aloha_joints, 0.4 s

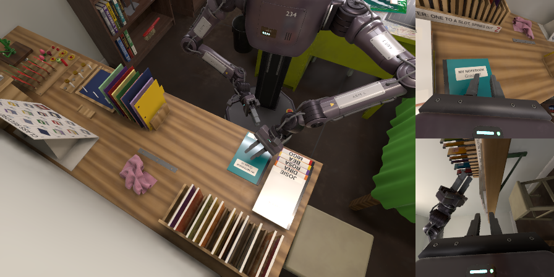R joints 14 40 -89 109 49 4 -65, 382 33 7, 78 63 1, 0 0 -100, 20. L joints 92 49 -113 109 -22 -14 -57, 567 59 71, 53 -51 -68, -40 -85 33, 24. Torso joints 624. Base. Camera 929 99 950, -37 -23 -90, -40 92 -8
[1.613, 0.849, -1.970, 1.898, -0.385, -0.253, -0.993, 0.22, 0.238, 0.696, -1.562, 1.897, 0.856, 0.062, -1.137, 0.18, 0.624, 0.000, 0.000, 0.000]

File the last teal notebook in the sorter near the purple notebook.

[1.604, 0.855, -1.968, 1.908, -0.402, -0.215, -0.983, 0.22, 0.238, 0.695, -1.562, 1.897, 0.856, 0.062, -1.137, 0.18, 0.624, 0.000, 0.000, 0.000]
